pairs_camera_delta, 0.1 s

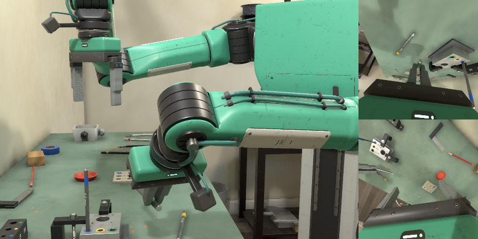R -172 -45 814, 0 99 16, -78 -10 62, 110. L -44 131 667, -26 65 72, -92 5 -38, 9. Camera 299, 0 -99 -16

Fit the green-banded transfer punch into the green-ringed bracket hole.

R: position x=+0 y=+0 z=+0 rotation rx=+0.0 ry=+0.0 rz=+0.1 | L: position x=-10 y=-12 z=-13 rotation rx=-7.0 ry=+5.3 rz=-1.3 grip=-9
